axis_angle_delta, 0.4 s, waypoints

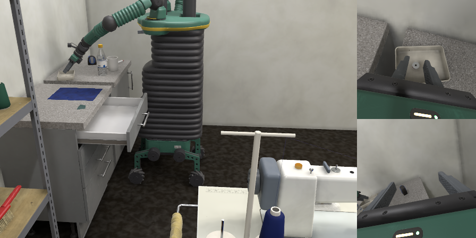R 256 -389 1040, 99 -9 -7, -10 -99 -13, 110. L 703 135 860, 64 -1 -77, -1 -100 0, 38. Base. Camera -241 2462 1557, 6 -91 -41, -100 -7 1

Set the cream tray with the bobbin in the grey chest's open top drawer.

right position: 0.0 0.0 0.0; rotation: -0.91 0.35 -0.21 0.1
left position: -2.0 4.7 0.2; rotation: -0.01 0.17 0.99 16.7
base: 0.0 0.0 0.0
